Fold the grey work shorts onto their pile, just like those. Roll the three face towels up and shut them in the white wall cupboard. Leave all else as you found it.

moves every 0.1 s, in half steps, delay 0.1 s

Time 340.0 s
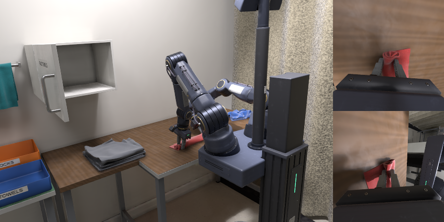C517 R555664644545563437537423449011e586587646 L510666604488598517443480580029e509536567

L501502496498500501497
hold
L501502498500500500497
hold
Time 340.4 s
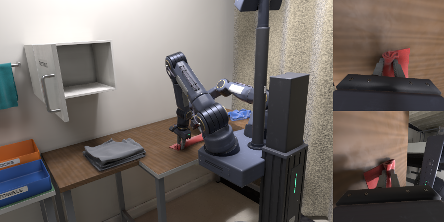C517 R555664644545563437537423449011e586587646 L510666604488598516443480580025e509536567

L501502496500500500497
hold
L501502498498500501497
hold
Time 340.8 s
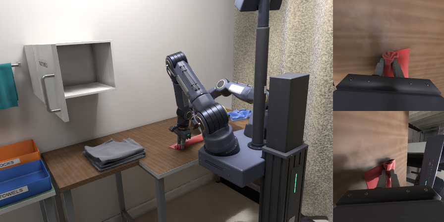C517 R555664644545563437537423449011e586587646 L510666604488598516443480580023e509536567

L501502498500500500497
hold
L501502496499500498497
hold
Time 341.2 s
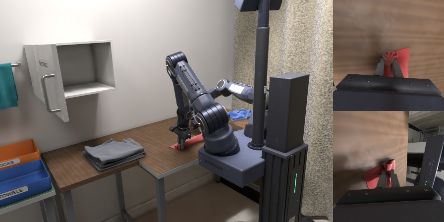C517 R555664644545563437537423449011e586587646 L510666604488598516443480580021e509536567

L499502498500500500497
hold
L501504498500500500497
hold
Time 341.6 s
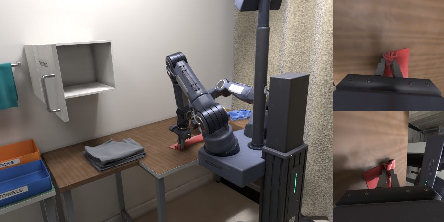C517 R555664644545563437537423449011e586587646 L510666604489598517443480580019e509536567

L499502496498500501497
hold
L499504498500498500497
hold
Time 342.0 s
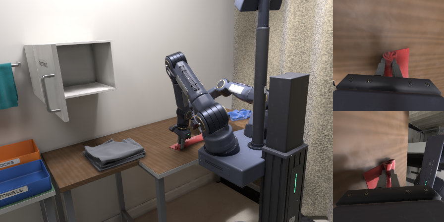C517 R555664644545563437537423449011e586587646 L510666604489598516443480580018e509536567

L501504498500500500497
R501498498502500499510
R503496495
R503492495
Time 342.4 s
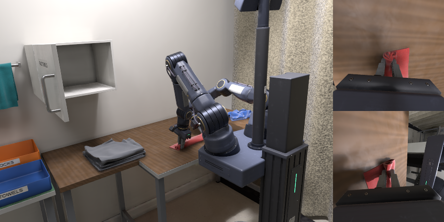C517 R555664644545564438537423448020e586586646 L510666604489598517443480580017e509536567

R503494495
R501496498500500500497
R501498498
R500498500501500502500
